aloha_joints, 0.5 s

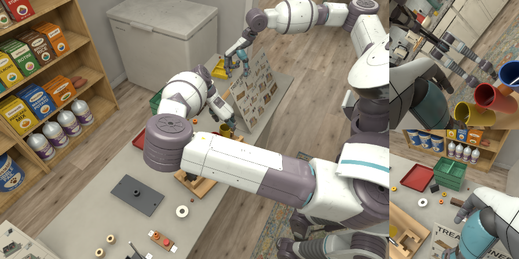R joints 117 73 -96 111 98 -68 43, 615 -320 1117, -37 33 -87, 92 6 -38, 40, tips 21 17 153, 21 99 155, 9 54 93. L joints 121 21 -112 97 -41 82 47, 541 -57 1048, -5 -26 -96, 98 -19 0, 44, tips 21 -13 153, 21 -101 155, 9 -54 86. Torso joints 508. Base. Camera 208 632 1907, 38 -53 -76, -85 -53 -6
[2.116, 0.361, -1.947, 1.688, -0.715, 1.428, 0.817, 0.37, 0.021, -0.013, 0.153, 0.021, -0.101, 0.155, 0.009, -0.054, 0.086, 2.048, 1.283, -1.674, 1.940, 1.707, -1.191, 0.753, 0.33, 0.021, 0.017, 0.153, 0.021, 0.099, 0.155, 0.009, 0.054, 0.093, 0.508, 0.000, 0.000, 0.000]

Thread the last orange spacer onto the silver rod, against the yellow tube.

[2.271, 0.617, -2.026, 1.878, -0.690, 1.279, 1.152, 0.38, 0.021, -0.013, 0.153, 0.021, -0.104, 0.155, 0.009, -0.054, 0.092, 2.038, 1.043, -1.737, 1.805, 1.640, -1.400, 1.344, 0.33, 0.021, 0.016, 0.153, 0.022, 0.099, 0.155, 0.009, 0.055, 0.093, 0.508, 0.000, 0.000, 0.000]
